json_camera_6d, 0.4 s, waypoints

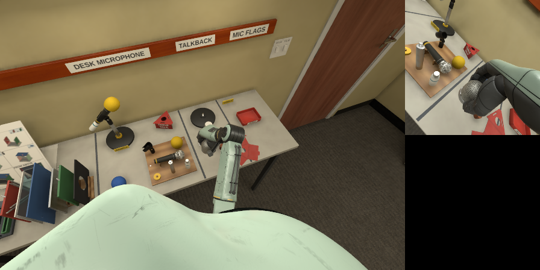R 24 56 922, 0 56 83, -59 -67 45, 47, tips 19 22 149, 31 88 150, 8 87 150, -13 50 69. Base. Head 46 55. Camera 915, 0 -57 -82
{"arm": {"position": [0.024, 0.056, 0.922], "rotation": [-0.807, 0.486, -0.335, -0.591, -0.667, 0.454], "gripper": 0.047, "thumb": [0.019, 0.022, 0.149], "index": [0.031, 0.088, 0.150], "middle": [0.008, 0.087, 0.150], "ring": [-0.013, 0.050, 0.069]}, "base": [0.000, 0.000, 0.000], "head": [0.808, 0.967]}

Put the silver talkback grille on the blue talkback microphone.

{"arm": {"position": [0.026, -0.009, 0.894], "rotation": [-0.484, 0.720, -0.497, -0.875, -0.398, 0.276], "gripper": 0.032, "thumb": [0.021, 0.050, 0.143], "index": [0.029, 0.072, 0.147], "middle": [0.008, 0.073, 0.146], "ring": [-0.014, 0.052, 0.068]}, "base": [0.000, 0.000, 0.000], "head": [0.808, 0.966]}
